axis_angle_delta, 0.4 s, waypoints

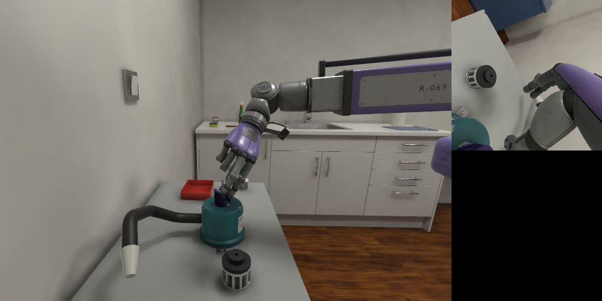R 639 117 177, 48 8 -88, -18 98 0, 70, tips 15 5 122, 23 90 122, 7 90 123, -9 31 78, -18 32 69. Base. Camera 549 565 361, 21 -95 -23, -98 -22 1

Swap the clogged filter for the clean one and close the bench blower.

position: 2.9 -6.3 1.4; rotation: -0.01 -0.16 -0.99 4.8; gripper: 7.0; thumb: 0.0 0.0 0.0; index: 0.0 0.0 0.0; middle: 0.0 0.0 0.0; ring: 0.0 0.0 0.0; little: 0.0 0.0 0.2
base: 0.0 0.0 0.0
